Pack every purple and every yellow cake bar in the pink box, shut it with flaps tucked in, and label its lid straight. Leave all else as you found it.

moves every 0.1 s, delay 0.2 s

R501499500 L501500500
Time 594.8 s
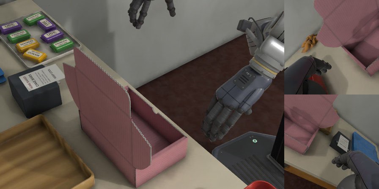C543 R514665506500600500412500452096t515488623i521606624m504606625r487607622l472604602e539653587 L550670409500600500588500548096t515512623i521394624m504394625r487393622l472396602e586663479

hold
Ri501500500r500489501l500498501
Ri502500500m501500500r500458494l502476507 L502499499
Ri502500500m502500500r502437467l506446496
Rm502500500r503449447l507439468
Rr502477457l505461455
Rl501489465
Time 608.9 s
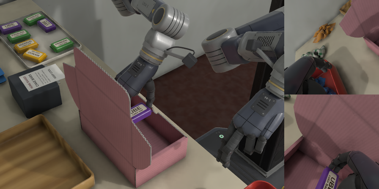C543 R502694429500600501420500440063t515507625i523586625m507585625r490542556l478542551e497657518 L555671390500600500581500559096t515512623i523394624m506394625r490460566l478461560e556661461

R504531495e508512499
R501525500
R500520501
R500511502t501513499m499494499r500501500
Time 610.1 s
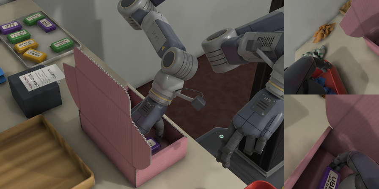C543 R505711425500600500420500440071t515503624i524590625m506589625r490542556l478542551e502664517 L555671390500600500581500559096t515512623i523394624m506394625r490460566l478461560e556661461

Rr500499506l501498505
Rl500499503
Rr500500503l501498505
Rr500500502l501498503
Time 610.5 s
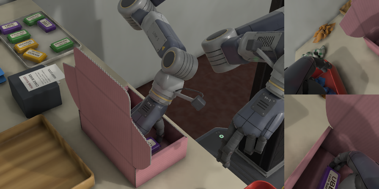C543 R505711425500600500420500440074t515502624i524591625m507591625r490540561l478540555e502664517 L555670390500600500581500559096t515512623i523394624m506394625r490460566l478461560e556661461

Rr500500502l501499503
Rr500500502l500500502
Rr500500502
Rr500500502
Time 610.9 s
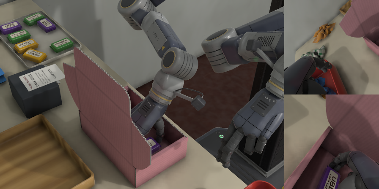C543 R505711425500600500420500440074t515502624i524591625m507591625r490540566l478539560e502664517 L555670390500600500581500559096t515512623i523394624m506394625r490460566l478461560e556661461

R500500501
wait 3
R500488501
R500476502
R498463505e491485498
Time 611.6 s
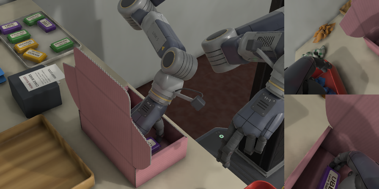C543 R505709426500600500420500440074t515502624i524591625m507591625r490540566l479539560e502663517 L555671390500600500581500559096t515512623i523394624m506394625r490460566l478461560e556661461

R496455510i500499500e488481501
R490455519e486484510
R484461529e485489521
R478471537e485494531
